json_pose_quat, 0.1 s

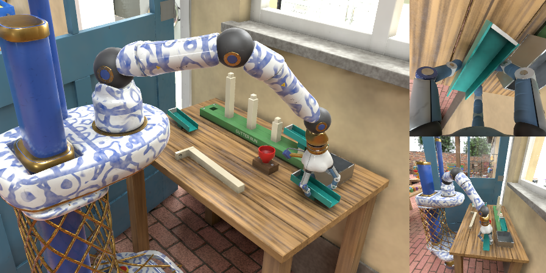R 508 -401 47, 21 -1 -98, 98 -4 21, 60, tips 0 -41 146, 31 20 146, -31 19 146. Base. Camera -445 -968 800, 57 66 -48, 76 -65 1
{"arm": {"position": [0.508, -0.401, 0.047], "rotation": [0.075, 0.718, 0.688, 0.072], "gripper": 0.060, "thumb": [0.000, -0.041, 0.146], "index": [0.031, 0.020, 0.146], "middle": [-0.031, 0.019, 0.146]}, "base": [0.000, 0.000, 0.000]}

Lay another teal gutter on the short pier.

{"arm": {"position": [0.508, -0.401, 0.068], "gripper": 0.044, "thumb": [0.000, -0.033, 0.145], "index": [0.027, 0.016, 0.145], "middle": [-0.027, 0.016, 0.145]}}
